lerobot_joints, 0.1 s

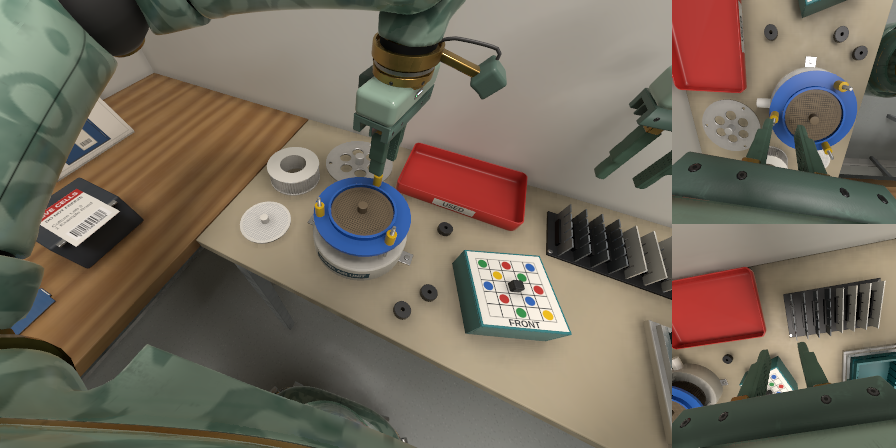R joints 135 48 -113 92 -104 108 11, 561 -284 166, 0 1 -100, -9 -100 -1, 37. L joints 121 19 -90 97 141 -114 7, 499 39 158, 2 0 -100, -94 33 -2, 30. Torso joints 188. Base. Head 17 56. Camera 205 21 408, 54 17 -83, 30 -95 0
{"right_j1.pos": 135.4, "right_j2.pos": 47.6, "right_j3.pos": -112.6, "right_j4.pos": 92.3, "right_j5.pos": -104.4, "right_j6.pos": 107.6, "right_j7.pos": 11.3, "right_grip.pos": 34, "left_j1.pos": 121.0, "left_j2.pos": 18.7, "left_j3.pos": -90.2, "left_j4.pos": 97.2, "left_j5.pos": 141.2, "left_j6.pos": -113.6, "left_j7.pos": 7.1, "left_grip.pos": 27, "t1.pos": 187.9, "forward.pos": 0.0, "left.pos": 0.0, "turn_left.pos": 0.0, "pan.pos": 17.3, "tilt.pos": 55.7}

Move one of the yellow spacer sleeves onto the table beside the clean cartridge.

{"right_j1.pos": 135.4, "right_j2.pos": 47.6, "right_j3.pos": -112.6, "right_j4.pos": 92.3, "right_j5.pos": -104.4, "right_j6.pos": 107.6, "right_j7.pos": 11.3, "right_grip.pos": 34, "left_j1.pos": 122.1, "left_j2.pos": 16.9, "left_j3.pos": -87.6, "left_j4.pos": 104.5, "left_j5.pos": 143.6, "left_j6.pos": -113.5, "left_j7.pos": 4.6, "left_grip.pos": 27, "t1.pos": 188.0, "forward.pos": 0.0, "left.pos": 0.1, "turn_left.pos": 0.0, "pan.pos": 17.3, "tilt.pos": 55.7}
